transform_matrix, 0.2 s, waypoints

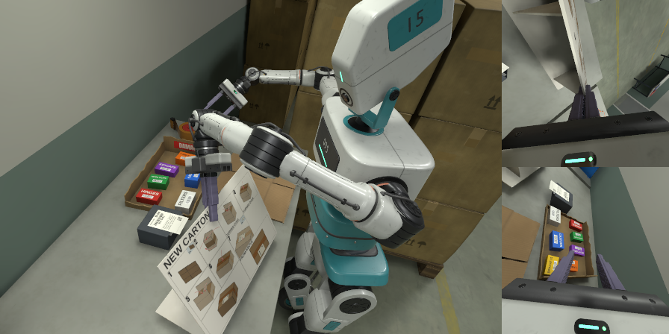R 493 -472 240, 67 50 -55, 74 -36 58, 55. L 438 108 276, -14 64 -75, -76 42 50, 3. Base. Camera 410 677 911, -8 -78 -62, -99 2 10
right matrix: -0.093 0.735 0.671 0.493 0.789 -0.357 0.501 -0.472 0.608 0.576 -0.546 0.240; gripper: 0.055
left matrix: -0.633 -0.761 -0.140 0.438 -0.643 0.417 0.642 0.108 -0.430 0.496 -0.754 0.276; gripper: 0.003
base: 0.000 0.000 0.000

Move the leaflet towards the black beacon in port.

right matrix: 0.003 0.691 0.723 0.498 0.721 -0.502 0.477 -0.506 0.693 0.519 -0.500 0.226
left matrix: -0.748 -0.663 -0.029 0.484 -0.540 0.583 0.607 0.129 -0.386 0.470 -0.794 0.299
base: 0.000 0.000 -0.001
